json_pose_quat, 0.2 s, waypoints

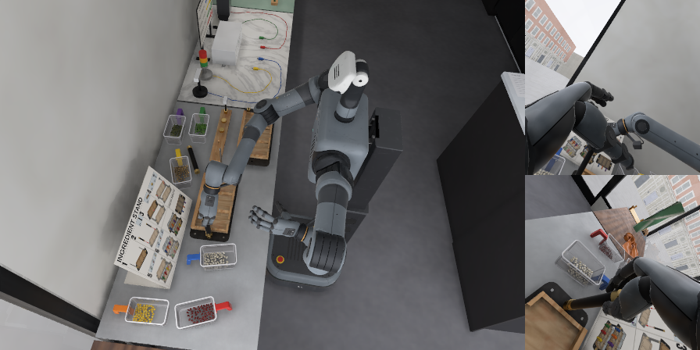R 496 263 184, 28 4 -96, -14 99 0, 16, tips 16 30 123, 25 61 124, 6 64 125, -14 43 56. L 260 263 360, 72 -68 -12, -65 -62 -44, 96, tips 17 13 122, 29 -106 123, 6 -107 125, -18 -107 121. Base. Camera 235 844 1462, 5 -54 -84, -99 -16 5
{"right": {"position": [0.496, 0.263, 0.184], "rotation": [0.145, -0.069, 0.987, 0.011], "gripper": 0.016, "thumb": [0.016, 0.030, 0.123], "index": [0.025, 0.061, 0.124], "middle": [0.006, 0.064, 0.125], "ring": [-0.014, 0.043, 0.056]}, "left": {"position": [0.260, 0.263, 0.360], "rotation": [0.096, 0.614, -0.427, 0.657], "gripper": 0.096, "thumb": [0.017, 0.013, 0.122], "index": [0.029, -0.106, 0.123], "middle": [0.006, -0.107, 0.125], "ring": [-0.018, -0.107, 0.121]}, "base": [0.000, 0.000, 0.000]}

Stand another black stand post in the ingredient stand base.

{"right": {"position": [0.496, 0.263, 0.182], "gripper": 0.002, "thumb": [0.018, 0.048, 0.118], "index": [0.024, 0.053, 0.121], "middle": [0.006, 0.054, 0.120], "ring": [-0.013, 0.041, 0.058]}, "left": {"rotation": [0.095, 0.618, -0.423, 0.656]}}
